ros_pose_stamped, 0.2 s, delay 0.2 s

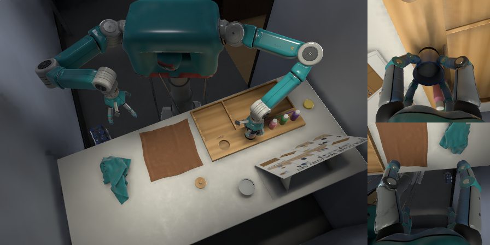R 372 -200 360, 1 1 -100, -43 -90 -1, 126, tips 0 -73 123, 72 0 123, 0 72 123, -72 0 123. L 328 396 92, -1 0 -100, -57 -82 1, 50, tips 0 31 123, 31 0 123, 0 -32 123, -31 0 123. Base. Camera 909 164 1355, -43 -8 -90, -6 100 -6
right_pose: {position: {x: 0.3716, y: -0.2005, z: 0.3604}, orientation: {x: -0.976, y: 0.218, z: -0.002, w: 0.004}}
right_gripper: {position: 0.1261}
right_thumb: {thumb_x: 0.0000, thumb_y: -0.0726, thumb_z: 0.1232}
right_index: {index_x: 0.0725, index_y: 0.0000, index_z: 0.1232}
right_middle: {middle_x: 0.0000, middle_y: 0.0725, middle_z: 0.1232}
right_ring: {ring_x: -0.0724, ring_y: 0.0000, ring_z: 0.1232}
left_pose: {position: {x: 0.3275, y: 0.3958, z: 0.0917}, orientation: {x: 0.954, y: -0.300, z: -0.002, w: 0.003}}
left_gripper: {position: 0.0495}
left_thumb: {thumb_x: 0.0000, thumb_y: 0.0311, thumb_z: 0.1229}
left_index: {index_x: 0.0311, index_y: 0.0000, index_z: 0.1225}
left_middle: {middle_x: 0.0000, middle_y: -0.0318, middle_z: 0.1228}
left_ring: {ring_x: -0.0311, ring_y: 0.0000, ring_z: 0.1230}
base: {forward: 0.0000, left: 0.0000, turn_left: 0.000}

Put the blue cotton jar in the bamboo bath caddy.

right_thumb: {thumb_x: 0.0000, thumb_y: -0.0725, thumb_z: 0.1232}
right_index: {index_x: 0.0723, index_y: 0.0000, index_z: 0.1233}
right_middle: {middle_x: 0.0000, middle_y: 0.0723, middle_z: 0.1233}
right_ring: {ring_x: -0.0723, ring_y: 0.0000, ring_z: 0.1233}
left_pose: {position: {x: 0.3269, y: 0.3958, z: 0.0893}, orientation: {x: 0.954, y: -0.300, z: -0.002, w: 0.003}}
left_gripper: {position: 0.0349}
left_thumb: {thumb_x: 0.0000, thumb_y: 0.0122, thumb_z: 0.1160}
left_index: {index_x: 0.0061, index_y: 0.0000, index_z: 0.1120}
left_middle: {middle_x: 0.0000, middle_y: -0.0056, middle_z: 0.1123}
left_ring: {ring_x: -0.0050, ring_y: 0.0000, ring_z: 0.1122}
